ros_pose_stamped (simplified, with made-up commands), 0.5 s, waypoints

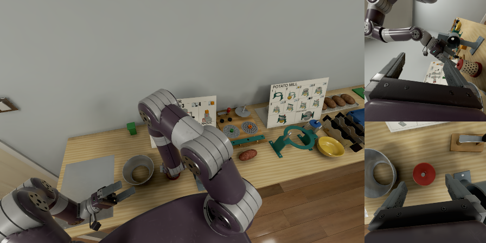R 352 -120 136, 36 -8 -93, -20 -98 0, 94. L 298 102 237, 0 -96 28, -1 -28 -96, 94. Base. Camera 13 -28 931, 58 -24 -78, -38 -92 0
right_pose: {position: {x: 0.3519, y: -0.1204, z: 0.1359}, orientation: {x: 0.977, y: -0.099, z: 0.187, w: 0.021}}
right_gripper: {position: 0.0940}
left_pose: {position: {x: 0.2984, y: 0.1016, z: 0.2366}, orientation: {x: 0.003, y: -0.599, z: 0.800, w: 0.004}}
left_gripper: {position: 0.0940}
base: {forward: 0.0000, left: 0.0000, turn_left: 0.000}

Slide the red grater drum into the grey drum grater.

right_pose: {position: {x: 0.3841, y: -0.1230, z: 0.0508}, orientation: {x: 0.977, y: -0.099, z: 0.187, w: 0.021}}
left_pose: {position: {x: 0.2985, y: 0.1016, z: 0.2366}, orientation: {x: 0.003, y: -0.599, z: 0.800, w: 0.004}}
base: {forward: -0.0001, left: 0.0000, turn_left: 0.000}
